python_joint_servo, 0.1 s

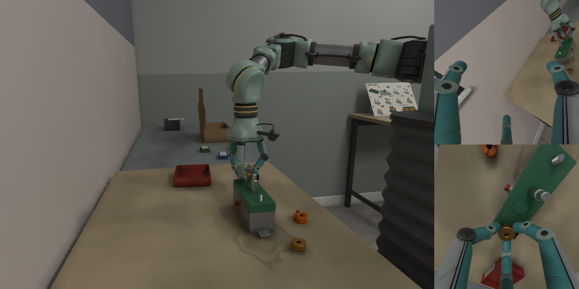R joints 101 38 -114 96 -108 85 -149, 521 -217 91, 0 0 -100, 100 0 0, 25, tips 0 -21 147, 18 10 146, -18 10 147. L joints -20 61 41 138 -97 44 -124, 417 309 325, 79 -61 -11, -61 -76 -21, 142, tips 0 82 147, 71 -41 147, -71 -41 147. Torso joints 423. Base. Camera 725 466 337, -18 -96 -23, -98 19 -2
right.servo_j([1.761, 0.659, -1.996, 1.679, -1.880, 1.487, -2.600])
right.gripper.move(0.025)
right.move_thumb(0.000, -0.021, 0.147)
right.move_index(0.018, 0.010, 0.146)
right.move_middle(-0.018, 0.010, 0.147)
left.servo_j([-0.357, 1.067, 0.719, 2.401, -1.684, 0.774, -2.167])
left.gripper.move(0.142)
left.move_thumb(0.000, 0.082, 0.147)
left.move_index(0.071, -0.041, 0.147)
left.move_middle(-0.071, -0.041, 0.147)
torso.move(0.423)
base.move(0.000, 0.000, 0.000)

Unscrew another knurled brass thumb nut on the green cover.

right.servo_j([1.755, 0.660, -1.983, 1.676, -1.888, 1.500, -2.458])
right.gripper.move(0.028)
right.move_thumb(0.000, -0.023, 0.146)
right.move_index(0.020, 0.011, 0.145)
right.move_middle(-0.020, 0.011, 0.146)
